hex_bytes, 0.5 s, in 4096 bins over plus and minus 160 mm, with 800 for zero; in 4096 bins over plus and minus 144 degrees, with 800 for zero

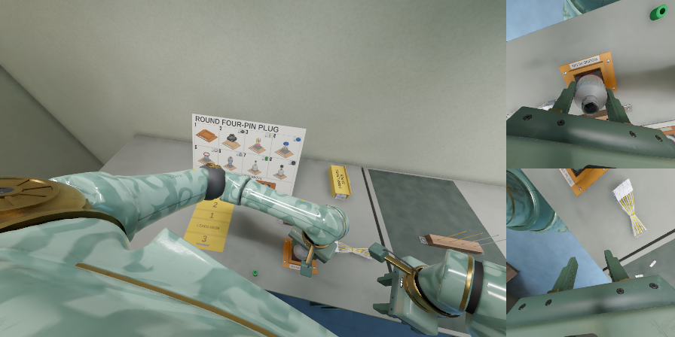R 301 490 24, 0 100 0, 55 0 83, 50. L 156 566 141, 0 100 0, -76 0 65, 51. Base. Head 28 50. Camera 621, 0 77 64, 100 0 0

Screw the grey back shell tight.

8008008008008008008B18067F8804804801AAE6E9800800800800800
